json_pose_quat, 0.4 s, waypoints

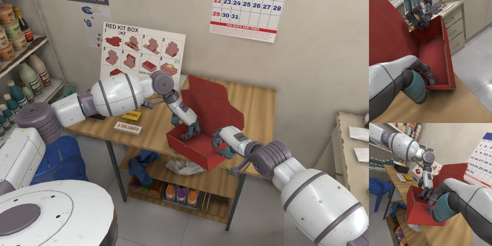R 692 -216 953, 21 30 -93, 75 57 35, 7, tips 25 56 149, 30 81 154, 6 86 156. L 818 -42 846, -1 7 -100, 7 99 7, 5, tips 12 -47 149, 34 -63 145, 7 -81 152. Base. Camera 75 -253 1720, 67 18 -72, 28 -96 2
{"right": {"position": [0.692, -0.216, 0.953], "rotation": [0.029, 0.428, 0.885, 0.182], "gripper": 0.007, "thumb": [0.025, 0.056, 0.149], "index": [0.030, 0.081, 0.154], "middle": [0.006, 0.086, 0.156]}, "left": {"position": [0.818, -0.042, 0.846], "rotation": [0.006, -0.036, -0.999, -0.035], "gripper": 0.005, "thumb": [0.012, -0.047, 0.149], "index": [0.034, -0.063, 0.145], "middle": [0.007, -0.081, 0.152]}, "base": [0.000, 0.000, 0.000]}

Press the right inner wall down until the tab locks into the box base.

{"right": {"position": [0.710, -0.218, 0.941], "rotation": [0.022, 0.402, 0.891, 0.208], "gripper": 0.000, "thumb": [0.040, 0.102, 0.114], "middle": [0.007, 0.050, 0.137]}, "left": {"position": [0.816, -0.037, 0.842], "rotation": [0.000, -0.027, -0.998, -0.060], "gripper": 0.000, "thumb": [0.031, -0.089, 0.127], "index": [0.031, -0.053, 0.140], "middle": [0.006, -0.071, 0.149]}, "base": [0.000, 0.000, -0.001]}
